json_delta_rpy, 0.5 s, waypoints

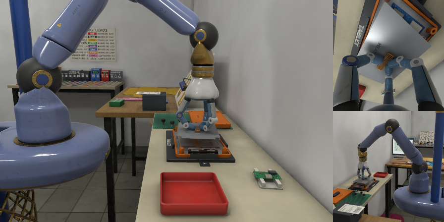R 503 -20 848, 1 0 -100, 100 0 1, 7, tips 0 -21 133, 4 5 132, -6 4 132. Base. Camera 398 -673 1047, 1 98 -22, 100 -1 1

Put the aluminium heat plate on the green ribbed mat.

{"arm": {"position": {"x": -43.1, "y": 192.1, "z": 2.0}, "rotation": {"roll": -0.3, "pitch": -0.2, "yaw": 1.4}, "grip": 0.00, "thumb": {"thumb_x": 0.0, "thumb_y": 9.1, "thumb_z": -5.2}, "index": {"index_x": -9.0, "index_y": -8.0, "index_z": -9.0}, "middle": {"middle_x": 11.0, "middle_y": -7.0, "middle_z": -9.0}}}
